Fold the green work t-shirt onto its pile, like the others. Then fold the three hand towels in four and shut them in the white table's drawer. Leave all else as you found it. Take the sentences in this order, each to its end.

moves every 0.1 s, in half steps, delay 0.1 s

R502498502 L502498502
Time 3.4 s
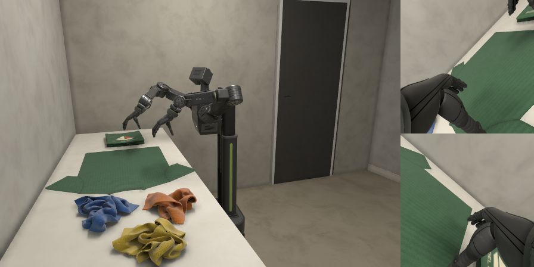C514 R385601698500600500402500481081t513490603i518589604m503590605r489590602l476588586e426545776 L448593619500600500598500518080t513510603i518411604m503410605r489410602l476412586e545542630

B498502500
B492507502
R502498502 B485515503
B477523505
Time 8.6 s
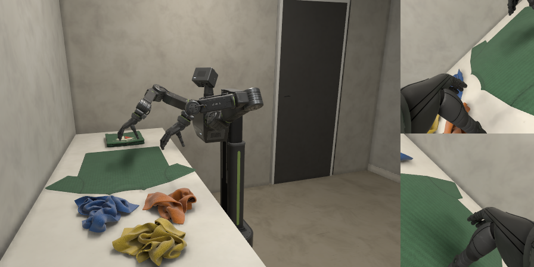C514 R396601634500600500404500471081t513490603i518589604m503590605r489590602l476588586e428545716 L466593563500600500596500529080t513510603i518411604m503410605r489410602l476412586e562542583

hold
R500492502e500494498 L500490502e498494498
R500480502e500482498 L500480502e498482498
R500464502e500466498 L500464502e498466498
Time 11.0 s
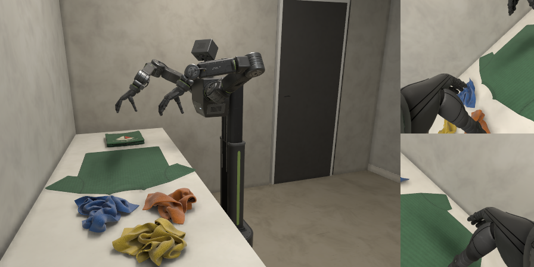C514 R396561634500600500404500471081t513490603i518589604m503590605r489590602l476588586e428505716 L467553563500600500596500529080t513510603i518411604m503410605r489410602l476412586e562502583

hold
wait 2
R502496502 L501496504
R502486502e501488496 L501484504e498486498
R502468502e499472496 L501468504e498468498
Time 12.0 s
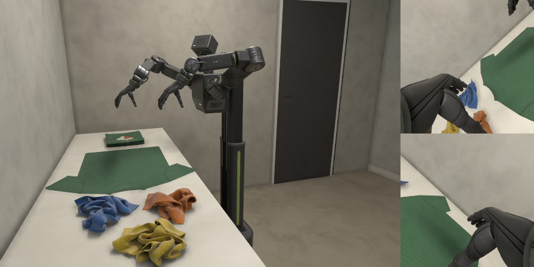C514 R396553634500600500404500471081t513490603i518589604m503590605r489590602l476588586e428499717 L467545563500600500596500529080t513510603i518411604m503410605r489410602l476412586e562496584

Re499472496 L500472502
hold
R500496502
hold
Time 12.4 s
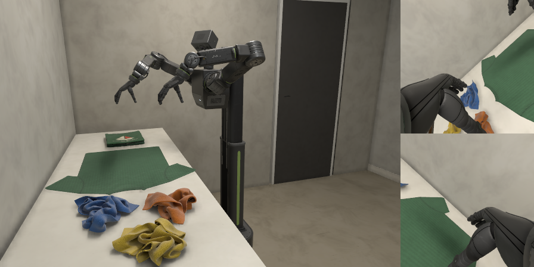C514 R396549634500600500404500471081t513490603i518589604m503590605r489590602l476588586e428493716 L467541563500600500596500529080t513510603i518411604m503410605r489410602l476412586e562490583

L503496504
hold
hold
R503500504500500498500
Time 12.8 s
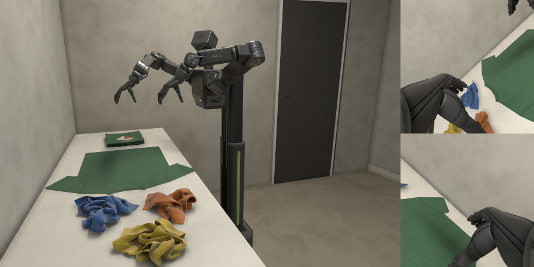C514 R396549634500600500404500471081t513490603i518589604m503590605r489590602l476588586e428493716 L467540563500600500596500529080t513510603i518411604m503410605r489410602l476412586e562490583

R509506502497500493500
R520518498490502480500
R538532495481504465500e485522515
R557544491471506446500e478532523
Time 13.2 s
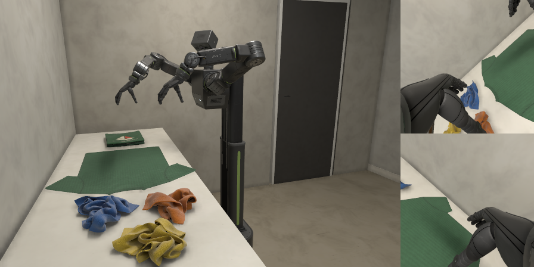C514 R398551634507600497404506472081t513490603i518589604m503590605r489590602l476588586e427494717 L467540562500600500596500529080t513510603i518411604m503410605r489410602l476412586e562490583

R573546488464510428500e472546532
R588540483454516411500e466560543
R594524480445526395500e462576554
R592502478438536380500e463584560
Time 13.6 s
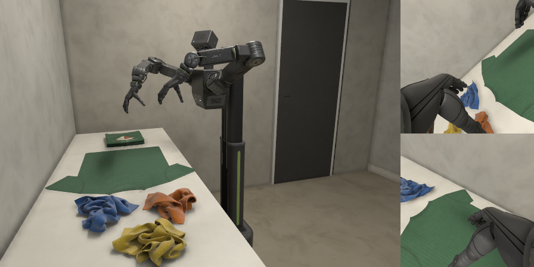C514 R411558630545586475412538473081t513490603i518589604m503590605r489590602l476588586e423500722 L467540563500600500596500529080t513510603i518411604m503410605r489410602l476412586e562490583

R576474481436548368500e465600574
R544448487434560356500e473606581
R498430502436572347500e481620593
R445428523440584338500e493622599
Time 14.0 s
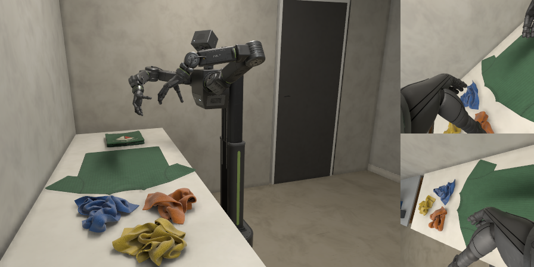C514 R424552625574521436451582470081t513490603i518589604m503590605r489590602l476588586e417515733 L467540563500600500596500529080t513510603i518411604m503410605r489410602l476412586e562490583

R391444549447596331500e507626609
R346482581456604327500e519618610
R320532614466608323500e535614616
R315590648478608323500e547604615
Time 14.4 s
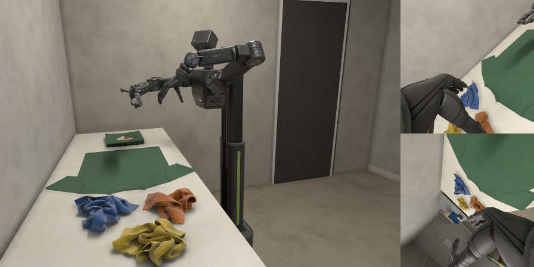C514 R405541632512450414515586452081t513490603i518589604m503590605r489590602l476588586e417534750 L467540563500600500596500529080t513510603i518411604m503410605r489410602l476412586e562490583

R334646677488606323500
R375690697497600325500e569580615
R428718709504594328500e577562612
R488728710511586333500e579546605
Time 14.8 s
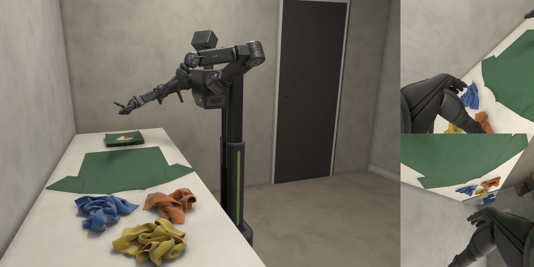C514 R375565661423480439548546425081t513490603i518589604m503590605r489590602l476588586e426549770 L467540563500600500596500529080t513510603i518411604m503410605r489410602l476412586e562490583

R543718702514576340500e580528597
R589694687518566350500e576512589
R622660668518556360500e572502578
R640626646516546373500e566494569
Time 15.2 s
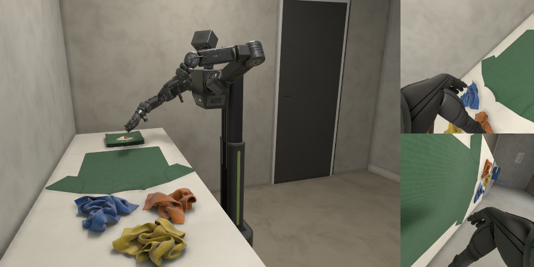C514 R381603694423559477536511408081t513490603i518589604m503590605r489590602l476588586e439555786 L467540563500600500596500529080t513510603i518411604m503410605r489410602l476412586e562490583

R646590623515538387500e558486558
R639560599514530402500e548482548
R623536580512524416500e538482538
R603518560509518431500e530484529
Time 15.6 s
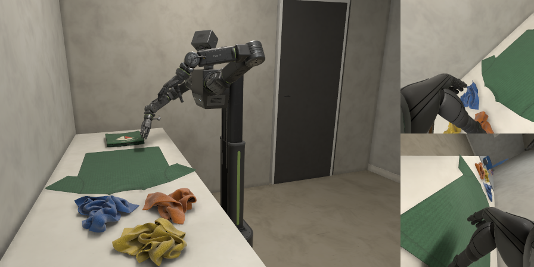C514 R406619715470595495519501402081t513490603i518589604m503590605r489590602l476588586e449553797 L467540563500600500596500529080t513510603i518411604m503410605r489410602l476412586e562490583

R580506544506512448500
R554502528503508465500
hold
hold
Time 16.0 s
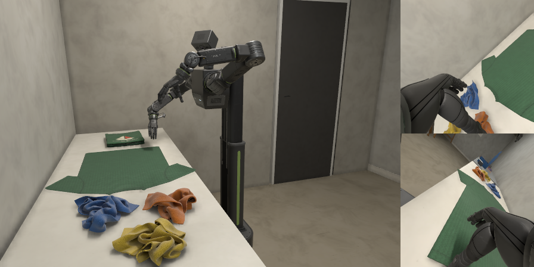C514 R418621721496600499512500401081t513490603i518589604m503590605r489590602l476588586e454551801 L467540563500600500596500529080t513510603i518411604m503410605r489410602l476412586e562490583

R505498503
hold
hold
hold
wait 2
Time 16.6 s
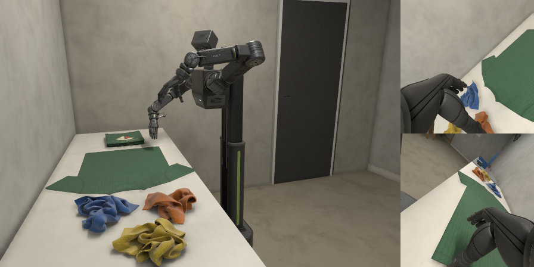C514 R420621722500600500511500401081t513490603i518589604m503590605r489590602l476588586e454550802 L467540563500600500596500529080t513510603i518411604m503410605r489410602l476412586e562490583

R502500502
hold
R504498501
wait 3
L501512506
R502502500t500501500r500499500l500499500 L500530510500502500500t500499500i500501500r500501500
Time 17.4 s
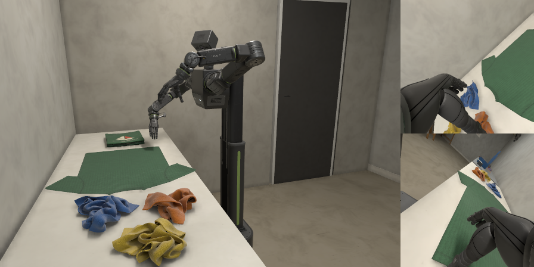C514 R420621722500600500511500401081t513490603i518589604m503590605r489590602l476588586e454550802 L467540563500600500596500529080t513510603i518411604m503410605r489410602l476412586e562490583

R502502498t500506502i500497501m500498500 L499552518m500501500
R504504497t500502501i500498501r500498500l500499501 L499572525500504500500i500501500m500501500r500501500l500501501
R503506495502500500500m500498500 L498592533500504500500r500501500
R505508495t500499500i500499500m500498500r500498500l500499501 L498608541500506500500t500499501i500501501m500502500r500501500
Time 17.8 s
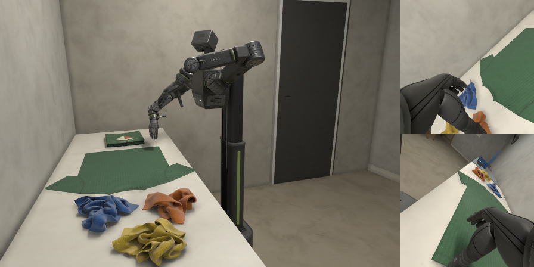C514 R420621722500600500511500401081t513493604i518587605m503588605r490589602l476587586e454551802 L466548565500600500596500528080t513509603i518412604m503411605r489411602l476412586e561490582

R505508495t500501500i500499500m500498500 L499618547500506502500r500501500
R505510495t500502500i500499500m500497500r500498500 L500622551500506502500t500498501m500502500r500502500l500501501
R505510495t500506501m500499500r500498500l500498501 L498622555500506502500
R503512495t500516503i500496501m500497501r500497500l500498501 L499620557500506500500i500502500m500502500
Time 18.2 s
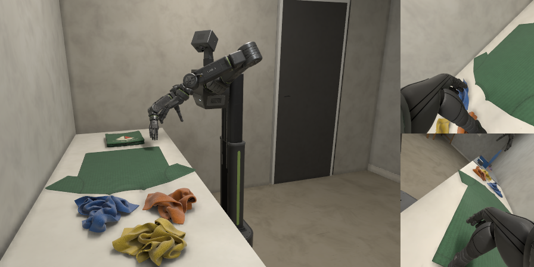C514 R421623721500600501511501401079t513493604i517583606m503586605r490587602l476586587e454552801 L465567572500600500597500525080t513508604i518413605m503413605r490412602l476413586e556492579

R503514495t500501500i500501499m500498500l500498501 L499616559500506500500t500494501i500504501m500502500r500501500l500501500
R504514497t500507501i500499500m500496500r500497500l500498501 L500614561500506500500t500498500i500502500m500502500r500502500l500501501
R502516500t500493498i500506498m500499499l500501500 L503610567498508502500t500493501i500504501m500502500r500502500
R502516502t500498499i500504498m500498500r500498500l500499501 L507606570498510502500t500485502i500508501m500505500r500504500l500501501
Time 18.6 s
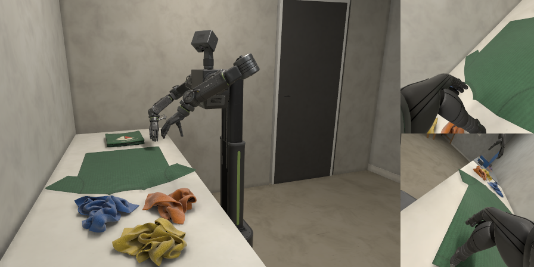C514 R421625720500600501512501401068t513500606i517579607m503583605r490583602l476584588e453553800 L465587581501600501598499522075t513504605i518416606m503415605r490414602l477417588e552506570

R500518502t500496498i500505498l500498501 L517602578498512500500t500499500i500501500m500501500r500503500
R502520502t500501499m500497500r500497500l500496502 L528600584500512500500t500491500i500504500m500503500r500504500l500503501
R502522502r500498500 L537598589500512500500t500507498i500498499m500502500r500502500
R502524502t500502500m500497500r500497500l500498501 L542596590500512500500t500500499i500501500r500504500l500502501
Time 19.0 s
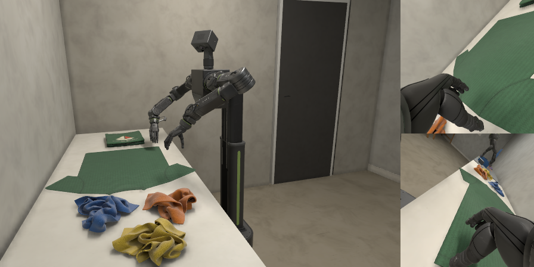C514 R421628720500600500511500401069t513499605i517579607m503581605r490581602l476582589e453555799 L467605593500600500599500516065t513497606i518420606m503418605r490418602l477419589e546520566

R502524502t500504500i500506498m500499500 L543598583500510500500t500486499i500509500m500507500
R502524500t500516500i500499500m500496500r500498500l501498501 L541598574500510500500t500500499i500502499m500503500r500503500
R500522500t500501500i501503498m500498500 L534594559t500493500i500503500m500504500
R500520500t500498500i501497498r500499500 L526584542t500508499i500497499m499500500l500501500
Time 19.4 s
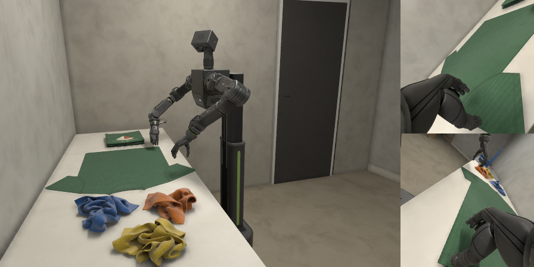C514 R421632720500600501511501401062t513504605i517580607m503578605r490578602l476579590e453557798 L474621607500600500600500510051t513489605i518427606m504424605r490422602l477421590e541535564

R502516502r500499500 L520570529500502500500m499500500
R502514502i500498498 L516552517t500506500m500499500
L510532510i500499500
Ll500501501
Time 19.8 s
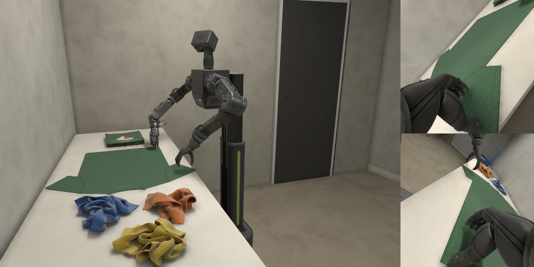C514 R421635720500600501511501401061t513503605i518576605m504576605r490577602l477578591e453559797 L477634613500600500600500508060t513497604i518424605m503424605r490423602l477423590e538546566

hold
Ll500501500
Ll500499500
hold
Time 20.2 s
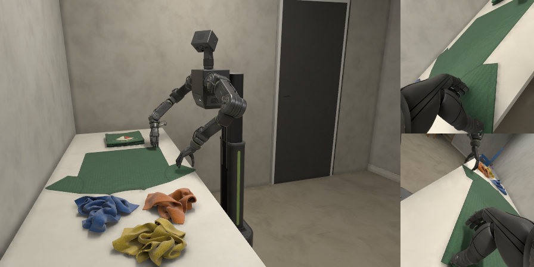C514 R421636720500600501511501401061t513503605i518576605m504576605r490577602l477578591e453559797 L478636613500600500600500508062t513498605i518423605m503423605r490423602l477423591e538547566

hold
hold
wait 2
R502504500 L500504500
R502508498 L498508500
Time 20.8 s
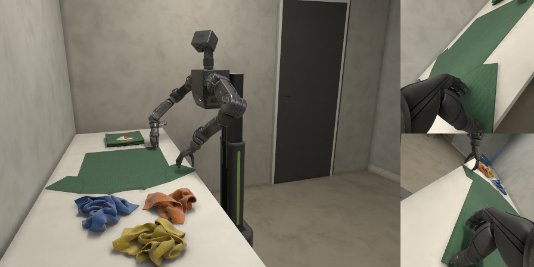C514 R421636720500600501511501401061t513503605i518576605m504576605r490577602l477578591e453559797 L478636613500600500600500508062t513498605i518423605m503423605r490423602l477423591e538547566

R502512498 L496512501
R502514498 L494514499
R502514498 L494514499
R504512497498500500500 L494514499
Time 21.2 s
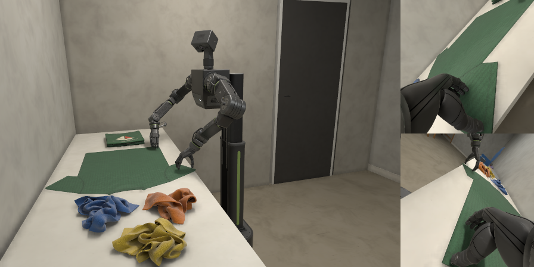C514 R421638720500600501511501401061t513503605i518576605m504576605r490577602l477578591e453560796 L477638613500600500600500508062t513498605i518423605m503423605r490423602l477423591e537549566

R504508497
L498504500
hold
hold
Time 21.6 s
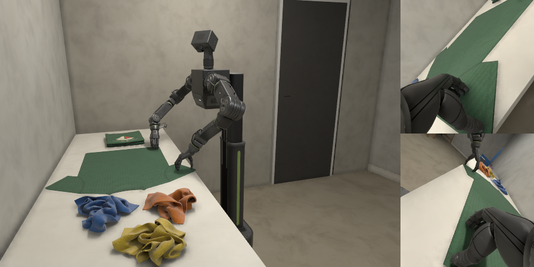C514 R422640719500600500511500401061t513503605i518576605m504576605r490577602l477578591e453561796 L476639613500600500600500508062t513498605i518423605m503423605r490423602l477423591e536550567

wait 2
R500502500 L502502500
L502504502
R502504502 L502504502
R502504502 L502504502
R502506502 L502504500
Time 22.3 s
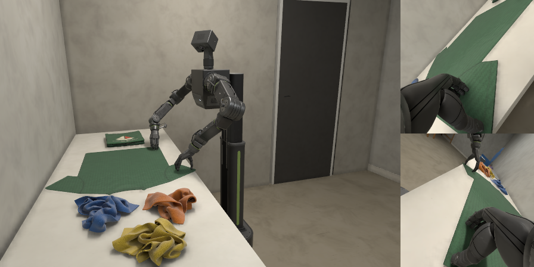C514 R421640719500600500512500401061t513503605i518576605m504576605r490577602l477578591e453562796 L476640613500600500600500508062t513498605i518423605m503423605r490423602l477423591e536551567

L502506500
R502506502
R502504502 L500506502m500501500
hold
